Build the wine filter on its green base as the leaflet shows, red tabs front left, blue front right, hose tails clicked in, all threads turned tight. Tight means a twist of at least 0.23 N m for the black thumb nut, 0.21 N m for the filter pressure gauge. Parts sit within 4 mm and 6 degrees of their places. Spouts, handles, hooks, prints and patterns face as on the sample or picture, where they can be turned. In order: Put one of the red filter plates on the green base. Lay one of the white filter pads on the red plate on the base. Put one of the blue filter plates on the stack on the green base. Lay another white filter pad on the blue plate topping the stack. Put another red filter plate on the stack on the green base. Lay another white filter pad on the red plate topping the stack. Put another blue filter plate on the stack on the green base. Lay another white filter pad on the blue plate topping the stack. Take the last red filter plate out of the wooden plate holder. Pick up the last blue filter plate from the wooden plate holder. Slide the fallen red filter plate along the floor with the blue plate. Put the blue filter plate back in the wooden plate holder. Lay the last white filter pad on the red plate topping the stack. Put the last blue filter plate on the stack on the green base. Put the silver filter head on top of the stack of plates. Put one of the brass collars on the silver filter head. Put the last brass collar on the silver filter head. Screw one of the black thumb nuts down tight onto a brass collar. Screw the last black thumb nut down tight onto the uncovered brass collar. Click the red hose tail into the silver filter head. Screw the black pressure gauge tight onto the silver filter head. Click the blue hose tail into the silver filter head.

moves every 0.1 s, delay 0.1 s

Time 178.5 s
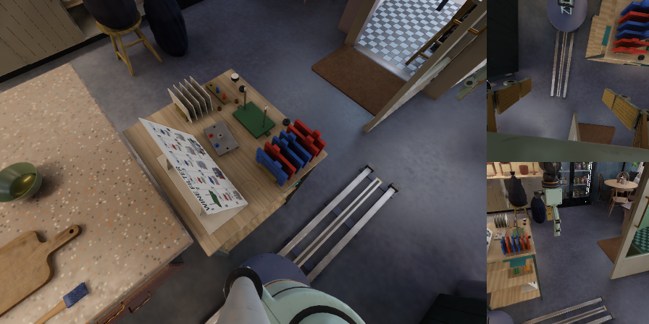C565 R651600324500600500437500578176e588446253 E550565

hold
B500500501
B502500505
B504500510
B506500515
B508500520
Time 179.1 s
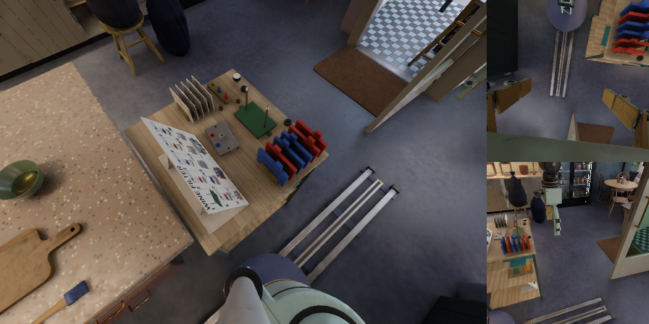C565 R651600324500600500437500578176e588446253 E550565

B510500525
B513499530
B515499535
B518499539
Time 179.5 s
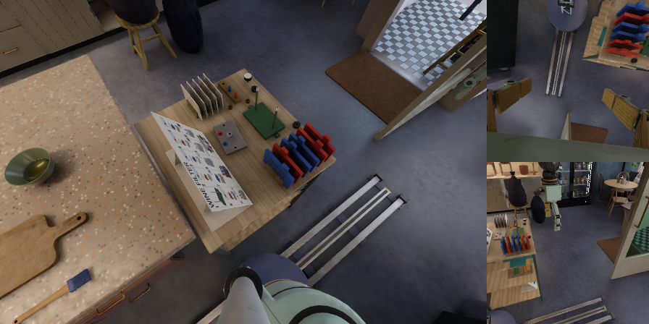C565 R651600324500600500437500578176e588446253 E550565

B521497544
B524496548
B528496552
B531494556
